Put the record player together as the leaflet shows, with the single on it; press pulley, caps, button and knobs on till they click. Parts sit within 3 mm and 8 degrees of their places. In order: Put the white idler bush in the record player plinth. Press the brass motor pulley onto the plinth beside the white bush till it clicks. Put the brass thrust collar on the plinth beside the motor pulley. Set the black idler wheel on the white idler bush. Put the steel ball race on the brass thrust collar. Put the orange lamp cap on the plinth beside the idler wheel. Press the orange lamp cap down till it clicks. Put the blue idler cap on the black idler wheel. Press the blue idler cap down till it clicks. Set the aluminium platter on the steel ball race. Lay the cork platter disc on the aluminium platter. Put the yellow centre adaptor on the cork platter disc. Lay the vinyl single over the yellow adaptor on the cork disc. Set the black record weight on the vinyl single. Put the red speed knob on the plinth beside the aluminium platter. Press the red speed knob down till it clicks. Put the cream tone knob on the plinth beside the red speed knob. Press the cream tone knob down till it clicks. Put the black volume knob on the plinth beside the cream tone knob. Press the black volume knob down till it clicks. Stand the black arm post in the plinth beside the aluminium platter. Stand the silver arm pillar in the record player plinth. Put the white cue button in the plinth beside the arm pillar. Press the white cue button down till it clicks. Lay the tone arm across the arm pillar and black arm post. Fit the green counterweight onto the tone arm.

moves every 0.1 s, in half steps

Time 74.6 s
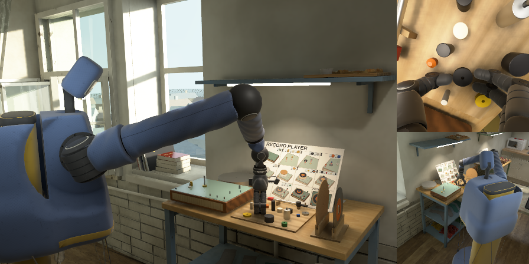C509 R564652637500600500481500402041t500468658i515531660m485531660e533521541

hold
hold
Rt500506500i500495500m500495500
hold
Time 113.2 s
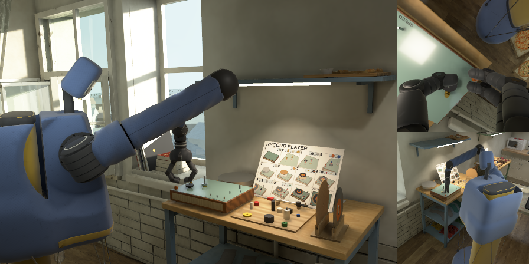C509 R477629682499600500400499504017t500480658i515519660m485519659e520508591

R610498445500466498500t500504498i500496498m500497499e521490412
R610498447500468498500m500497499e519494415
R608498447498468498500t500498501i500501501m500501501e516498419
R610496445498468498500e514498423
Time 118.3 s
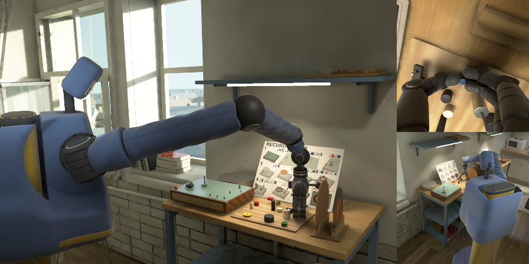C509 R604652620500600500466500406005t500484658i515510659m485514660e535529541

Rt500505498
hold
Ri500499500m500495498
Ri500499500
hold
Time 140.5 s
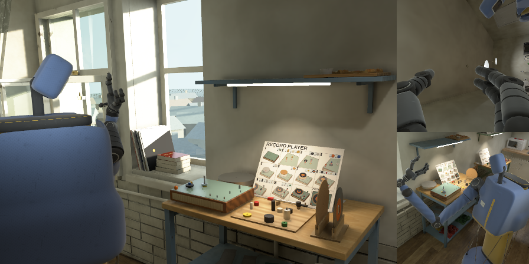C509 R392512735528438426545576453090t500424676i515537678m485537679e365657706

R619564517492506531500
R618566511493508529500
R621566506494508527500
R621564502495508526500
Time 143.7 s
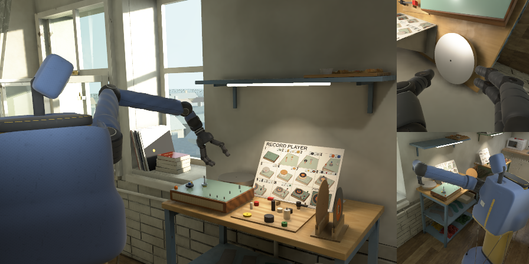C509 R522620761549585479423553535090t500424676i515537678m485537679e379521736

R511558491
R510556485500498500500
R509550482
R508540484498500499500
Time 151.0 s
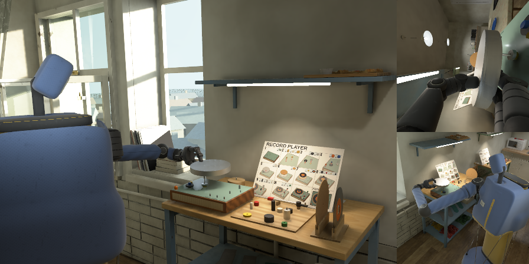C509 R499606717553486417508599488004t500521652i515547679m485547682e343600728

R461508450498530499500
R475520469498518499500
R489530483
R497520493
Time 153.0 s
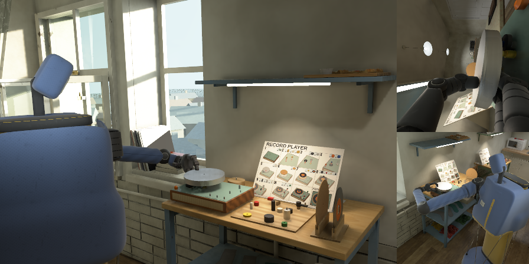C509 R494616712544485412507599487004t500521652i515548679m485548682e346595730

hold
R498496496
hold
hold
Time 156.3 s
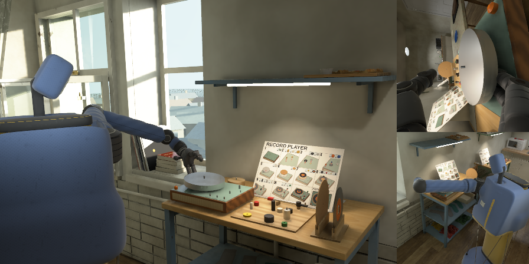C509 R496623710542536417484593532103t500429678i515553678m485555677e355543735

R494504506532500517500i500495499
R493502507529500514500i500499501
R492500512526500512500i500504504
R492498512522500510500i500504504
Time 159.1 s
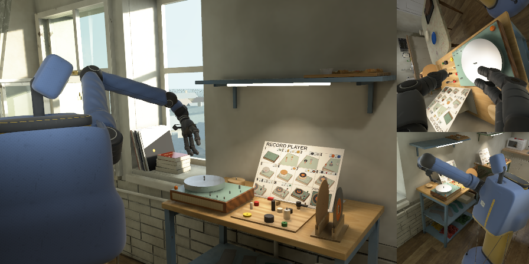C509 R494590711530566431473575560059t500456677i515539678m485536678e361497720

R516434407458512491500t500512500i500488500m500488500e478604548
R506436408455512492500t500512500i500488500m500489500e471626550
R495432410452512492500t500512500i500489500m500495500e469640547
R485432418450512493500t500507500i500495500m500496500e468652541
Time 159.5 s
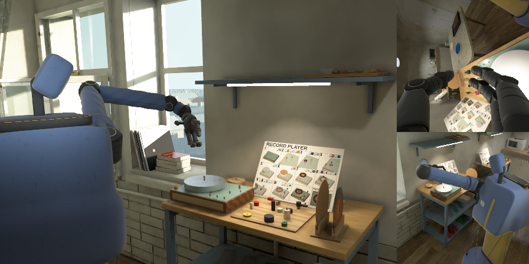C509 R495575692526541412481591537031t500471677i515526678m485523678e354518728

R475436433452512492500t500505500i500496500e468656534
R467442449457512493500t500503499i500497499m500497499e468658527
R461444457460512495500t500502500i500498500m500499500e472670520
R453448466462512496500t500506498i500496499m500495499e478674512
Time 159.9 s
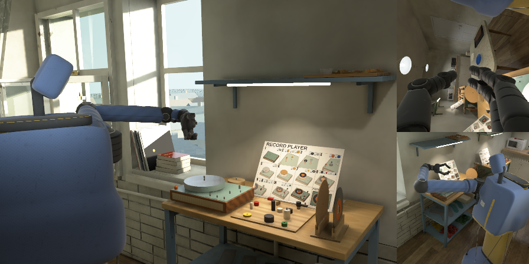C509 R489563680519513403487599510023t500476676i515521678m485521678e347547733

R446452476465512496500t500501500i500500501m500500501e478674504
R442456483467510495500m500501500e481678492
R435460486469510496500e485676483
R425466493471512497500t500499501i500501500e488682475
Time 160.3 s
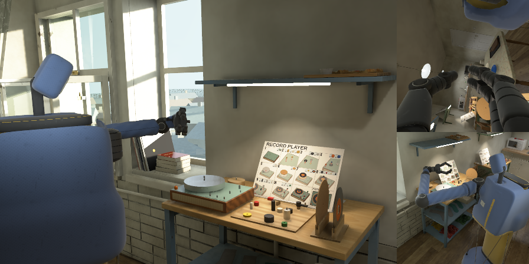C509 R479554677513493401489599492021t500477676i515521678m485521678e341578731

R417466502472512498500e494686462
R415474505474510499500e492676454
R415482508477508502500e491658448
R416486511481506504500e498654438
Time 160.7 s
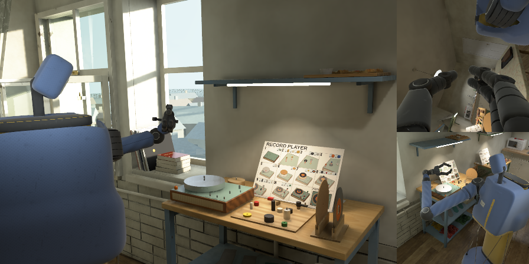C509 R459548678507474404488596474023t500477677i515522678m485522678e337608722

R413486512482504505500e507660428
R397480518486502510500
R379470523490498515500
R376448528495492518500
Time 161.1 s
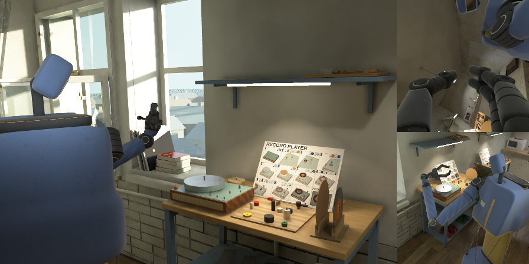C509 R438543682510467406481592465023t500477677i515522678m485522678e333635706

R383428530499490516500
R393412530501490510500
R400406532499490502500
R403402529498492496500
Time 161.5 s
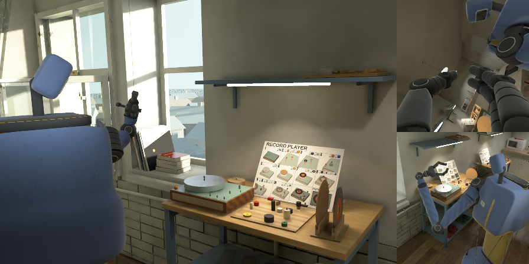C509 R416527689522469407477590464023t500477677i515522678m485522678e336644701

R401402525498494492500
R400404520499496487500
R396406515498498482500
R394408511497500479500e584482554
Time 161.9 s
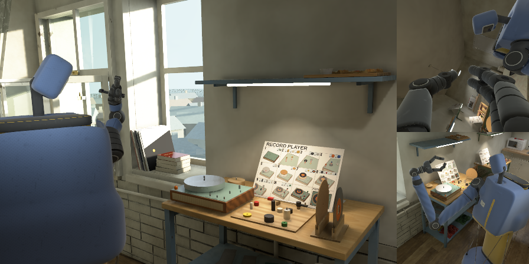C509 R395507695525468408485592464023t500477677i515522678m485522678e349643710

R389412508497502479500e585470557
R384418504500506478500e591464558
R382424500499508476500
R380432499501512474500
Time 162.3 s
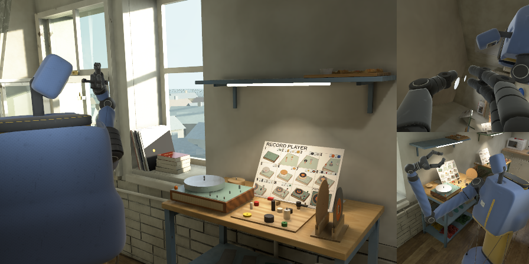C509 R372490696519466408498594465023t500477677i515522678m485522678e363634722

R376440499502516472500
R370450500504518469500
R369458499507522468500
R365470501508526469500
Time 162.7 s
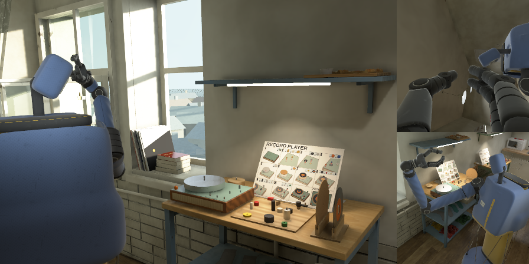C509 R348481696506466406512594467023t500477677i515522678m485522678e382618734

R367484505509530468500
R366500509513534466500e625382540
R370512514519538465500e626364531
R381528519522542467500
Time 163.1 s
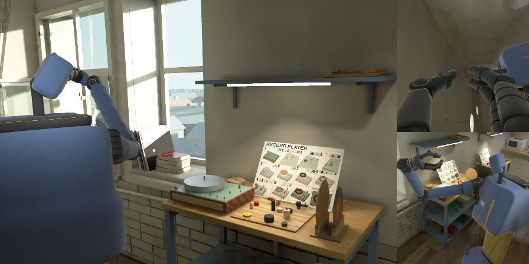C509 R316479698478478405529592473023t500477677i515522678m485522678e404594743

R392540522524542471500
R403552522529542474500
R410560517536540476500
R424568517539540478500
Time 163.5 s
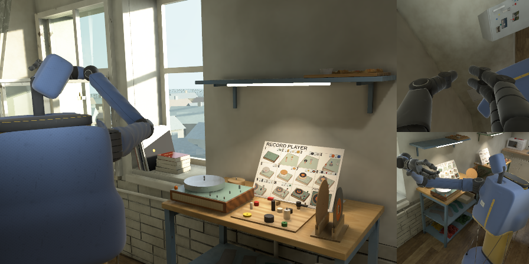C509 R295490703452503412539590482023t500477677i515522678m485522678e422565744

R441576516542540480500
R461582522545540480500
R484584530548538479500
R508586539549538480500
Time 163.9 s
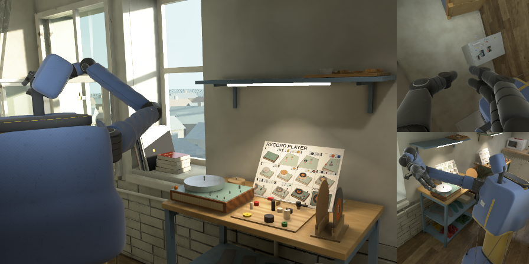C509 R285508708435534432548587497023t500477677i515522678m485522678e435543740

R532588546552538480500
R552588549549536480500
R568582546545534482500
R573574539537530484500
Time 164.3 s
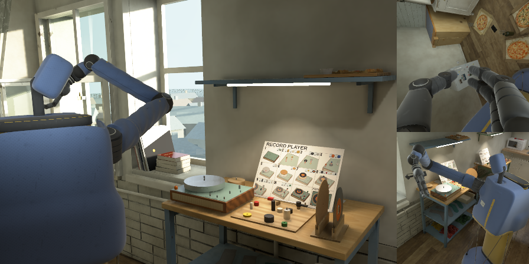C509 R294528719427559465560579511023t500477677i515522678m485522678e452533732

R563554525528524487500
R543536514518516491500
R519514503
hold
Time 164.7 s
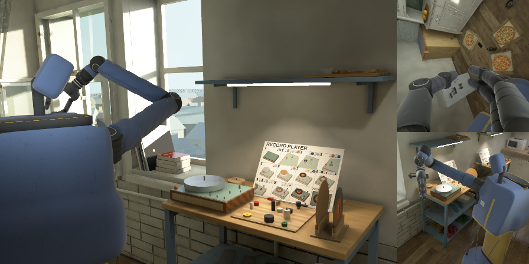C509 R304536723428567483565574514023t500477677i515522678m485522678e461533728

R497498498
R499498497
hold
hold
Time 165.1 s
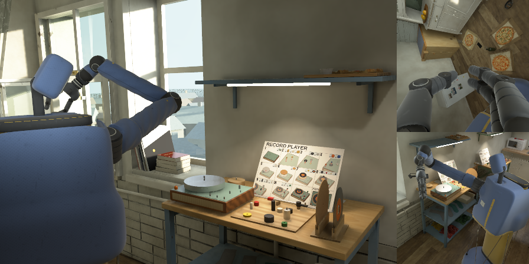C509 R304537724428568483566574515023t500477677i515522678m485522678e461533728

R501498496
hold
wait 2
B500499498
B499498491
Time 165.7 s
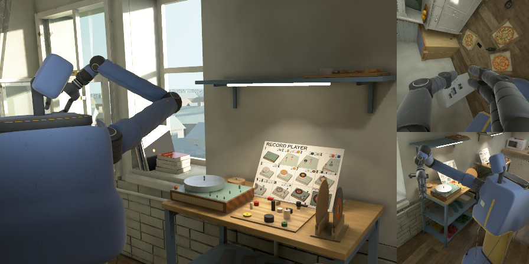C509 R305537724428568483566574514023t500477677i515522678m485522678e462533728

B499497483
B498495476
B498493468
B497491461
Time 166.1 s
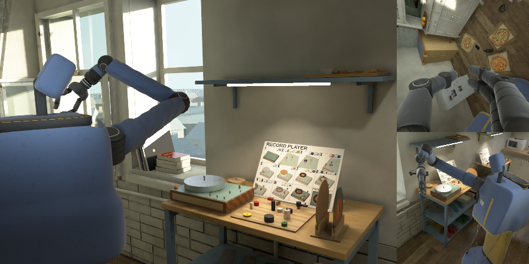C509 R318537727427568488567574510023t500477677i515522678m485522678e475533721

B496490454
B495488447
B495487441
B495486436
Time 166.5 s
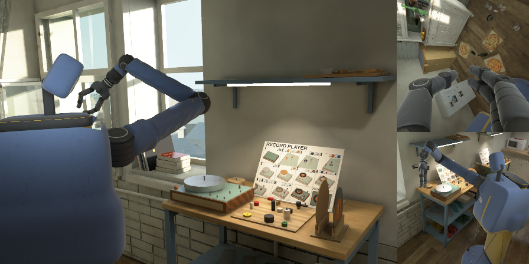C509 R348537732426568499568574500023t500477677i515522678m485522678e503533702

B494485430
B494484426
B493483422
B493482419
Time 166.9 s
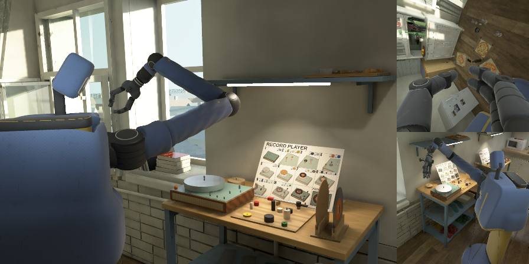C509 R392537731428568515566574485023t500477677i515522678m485522678e536533669

B492482416
B492482415
B492482414
B493481413
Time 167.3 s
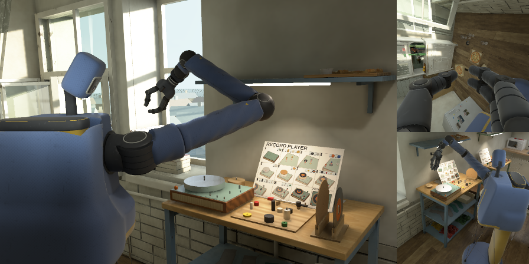C509 R441537718434567532560574470023t500477677i515522678m485522678e565533622

B493481413
B492481415
B492482417
B493483419
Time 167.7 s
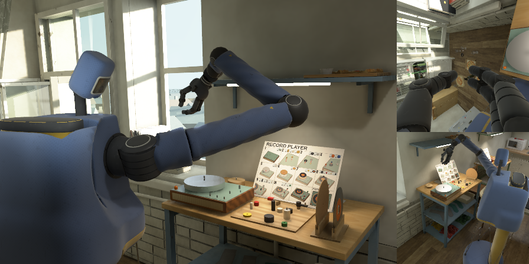C509 R486537693444567548551574456023t500477677i515522678m485522678e582533569

B493484422
B494484426
B494485431
B495486436
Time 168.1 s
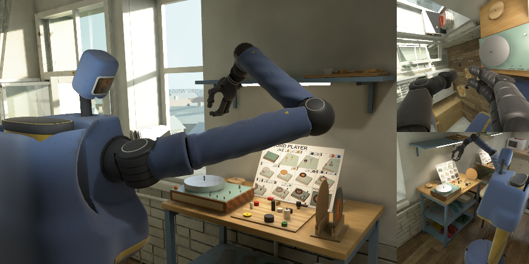C509 R518537663455567559540574446023t500477677i515522678m485522678e586533521

B495487442
B496488448
B496490454
B497492461
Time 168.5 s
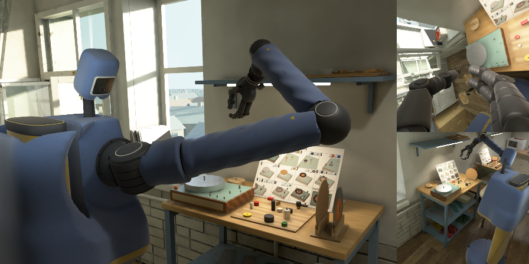C509 R537537637465567565531574440023t500477677i515522678m485522678e582533487

B497493469
R496498501 B498495476
B499497484
B499498491
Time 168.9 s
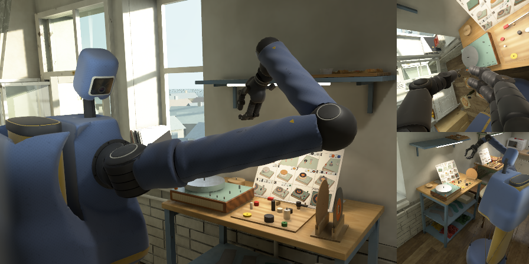C509 R545537624470567568526574438023t500477677i515522678m485522678e578533471

hold
hold
hold
hold
E507500
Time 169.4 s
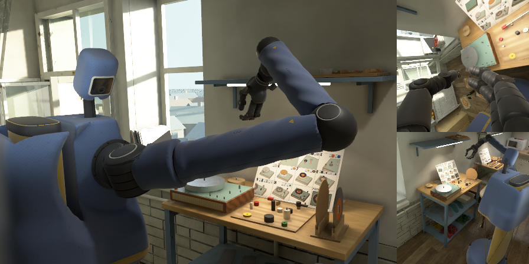C509 R545537623471568568526574438023t500477677i515522678m485522678e577533469

E527501
E556503
E589505
E618507
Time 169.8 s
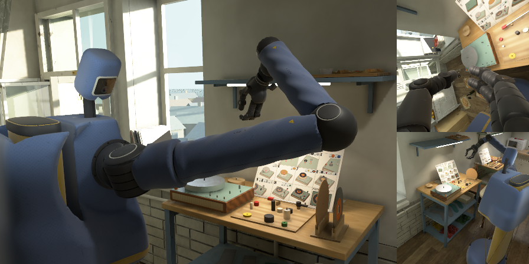C509 R545537623471568568526574438023t500477677i515522678m485522678e577533469

E641509
E656509
E662510
E659509
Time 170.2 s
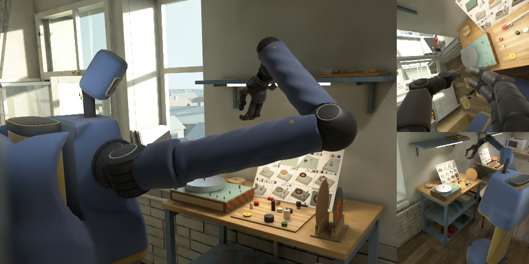C509 R545537623471568568526574438023t500477677i515522678m485522678e577533469

E646509
E624507
E595506
E561504
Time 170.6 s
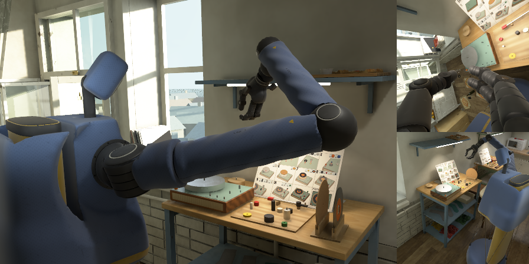C509 R545537623471568568526574438023t500477677i515522678m485522678e577533469

hold
hold
hold
hold
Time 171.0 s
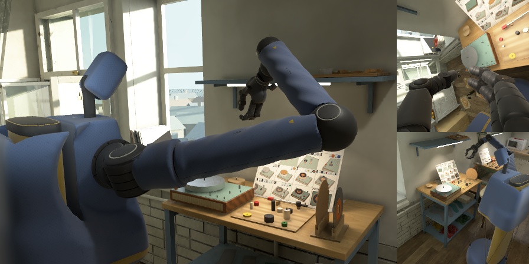C509 R545537623471568568526574438023t500477677i515522678m485522678e577533469

hold
hold
R515512491499496494500
R536528478496494489500
R557546464492488481500
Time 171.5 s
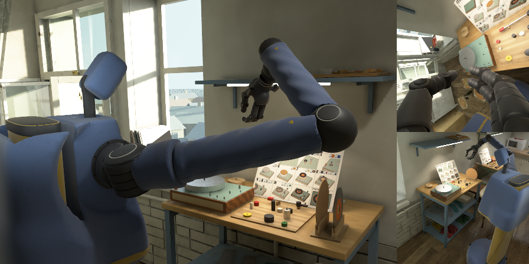C509 R548539621471569567529573438023t500477677i515522678m485522678e577533467

R567556459490484471500e487484472
R570562458488482470500e482472468
R568558457487484472500e486480476
R569560456487484472500e493494484
